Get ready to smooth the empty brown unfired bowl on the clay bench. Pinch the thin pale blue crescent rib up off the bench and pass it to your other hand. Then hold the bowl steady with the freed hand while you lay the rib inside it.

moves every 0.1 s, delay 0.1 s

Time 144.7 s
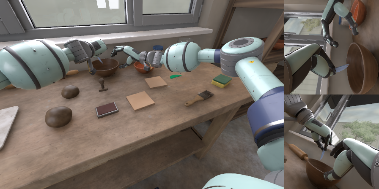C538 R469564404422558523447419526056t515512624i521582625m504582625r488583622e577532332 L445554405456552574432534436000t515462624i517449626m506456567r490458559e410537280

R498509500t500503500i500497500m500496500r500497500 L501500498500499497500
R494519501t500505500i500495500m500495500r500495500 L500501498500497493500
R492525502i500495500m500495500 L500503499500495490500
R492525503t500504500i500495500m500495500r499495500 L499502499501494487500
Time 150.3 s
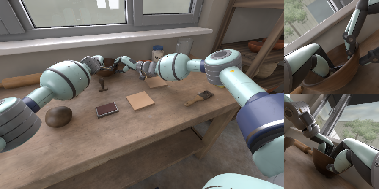C538 R464578407422559523447419526005t516535624i522555626m504554625r488557622e569541334 L444581415491584553514554417000t515462625i517448626m506456567r490458559e430552287

hold
Lt500500499i499497501
hold
Lt500504499i499492500
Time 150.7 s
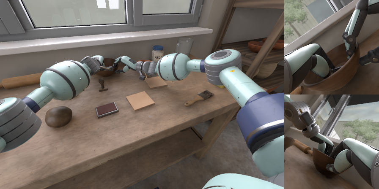C538 R464578407422559523447419526005t516535624i522555626m504554625r488557622e569541334 L444581415491584553514554417000t515465625i517449625m506456567r490458559e430552287

Lt500508500i498488499m500501504r500501503
Lt500507501i499489500m500501505r500501505
Lt500502500i499494500m500501505r500501505
Lt500499500m500500502r500500504
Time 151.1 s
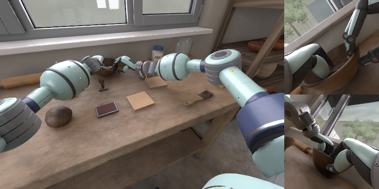C538 R464578407422559523447419526005t516535624i522555626m504554625r488557622e569541334 L444581415491584553514554417009t515471624i515438625m506456570r490459562e430552287

Lm500500502
L501498494
hold
L501498494m500500501
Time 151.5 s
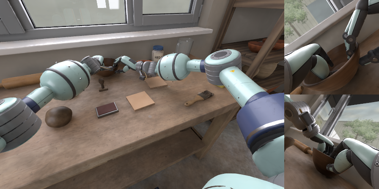C538 R464578407422559523447419526005t516535624i522555626m504554625r488557622e569541334 L444581415491584553514554417008t515470624i515437625m506457573r490459565e430552287

L501498494
L501495493
L502492492
L502489491
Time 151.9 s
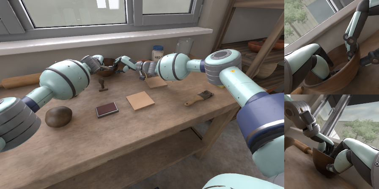C538 R464578407422559523447419526005t516535624i522555626m504554625r488557622e569541334 L444581415491584553514554417008t515470624i515437625m506457574r490459566e430552287

L502488490e503493502
L501486489501500501500e498490500
L501482489503500501500
L502481487504500500500
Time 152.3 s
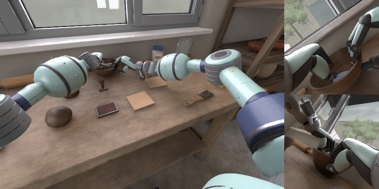C538 R464578407422559523447419526005t516535624i522555626m504554625r488557622e569541334 L444577413491584553514554417008t515470624i515437625m506457574r490459566e425548286

L502478486504500500500
L501477486505500501500
Rt501507498 L502478487505500501500
L502483489504500500500
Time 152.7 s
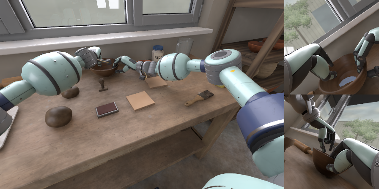C538 R464577407422559523447419526005t516535624i522555626m504554625r488557622e569541334 L444566409490580559514560421008t515470624i515437625m506457574r490459566e417546284

L501487492503500500500
L501492494
hold
hold
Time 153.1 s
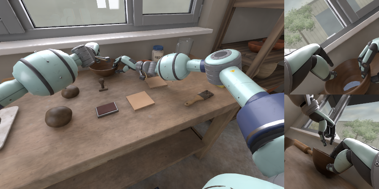C538 R464577407422559523447419526005t516535624i522555626m504554625r488557622e569541334 L445560406490577563514564424008t515470624i515437625m506457574r490459566e414546282

L500499498
hold
Rt501503499i499497499 L500498496501500500500t500503500i500497500
Rt500499500i500499500r500499500 L499497493t500507500i500493500
Ri500501500m500501500r500501500 L498496490502500500500t500510500i500490500
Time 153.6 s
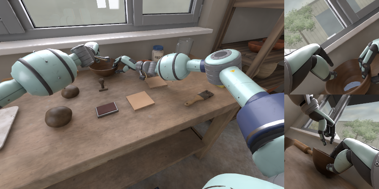C538 R464577407422559523447419526005t516534624i521556626m504554625r488557622e569541334 L444560405490577563514564425011t515472624i515435625m506457574r490459566e413546282

L497494486503500501500t501511500i500489500
Rt500499500i500501500m500502500r500502500 L495493482503500501500t501511500i500489500
Rm500502500r500502500 L494492479503500501500t500511500i500489500e486502492
R503495496t500495500i500504499m500505500r500505500 L493490477504500500500e483501489
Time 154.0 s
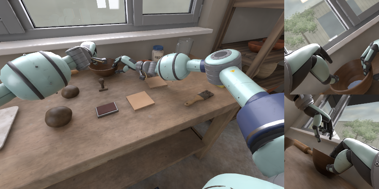C538 R464577407422558523447419526009t516533624i522558626m504556625r487559622e569541334 L442557400489574566513567427031t515485624i515421626m506457574r490459566e407547279

R507487494t500492500i500511499m500510500r500508500 L492489475505500501500
R511479493t499490500i500513499m500512500r500509500 L492489474505500501500
R514474493t499489500i499512500m500513500r500509500 L492489474505500501500
R518470493t500489500i499509500m500512500r500510500 L493489475505500501500
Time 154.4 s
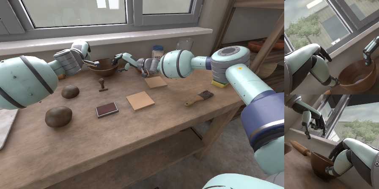C538 R467572405422558523447419526029t515524624i522570625m504567625r487568622e572538333 L439553390488569572513573432039t515490624i515416626m506457574r490459566e398548272

R523466494500500499500t500489500i500509500m500511500r500511500 L493489476505500501500
R527463495500500498500t500489500i500510500m500511500r500511500 L494490478504500501500
R530461495499500498500r500508499 L495492481503501500500
R527465496499500498500t500497500 L496493485503500500500
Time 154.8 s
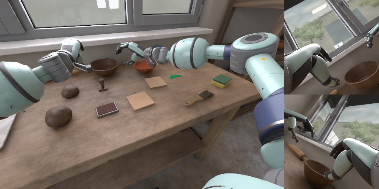C538 R477557404423560523446420527056t515511624i521582625m504582625r487582622e582529330 L436549380487564576511577437039t515491624i515416626m506457574r490459566e390549266

R521473497499500498500r500502500 L496495489
R513484498 L498497493501500501500
R507493499
R502498499
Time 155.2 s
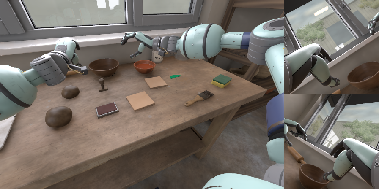C538 R485548403424561523444422528060t515509624i521584625m504584625r487585622e588520325 L434547377487562578511579439039t515491624i515416626m506457574r490459566e387550263

hold
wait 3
L501498498
hold
L501498499
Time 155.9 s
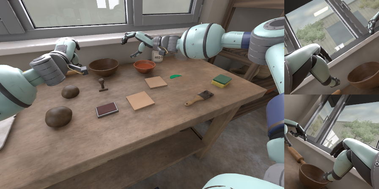C538 R485547403424562523444422528060t515509624i521584625m504584625r487585622e588520325 L434547377487562578511579439039t515491624i515416626m506457574r490459566e387550262

L501499499
hold
hold
hold
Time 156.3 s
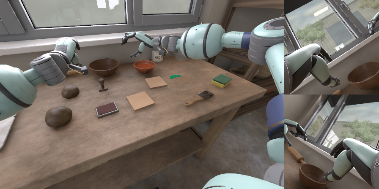C538 R485547403424562523444422528060t515509624i521584625m504584625r487585622e588520325 L434547377487562578511579439039t515491624i515416626m506457574r490459566e387550262

hold
hold
hold
hold
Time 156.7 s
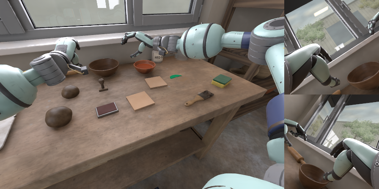C538 R485547403424562523444422528060t515509624i521584625m504584625r487585622e588520325 L434547377487562578511579439039t515491624i515416626m506457574r490459566e387550263

done
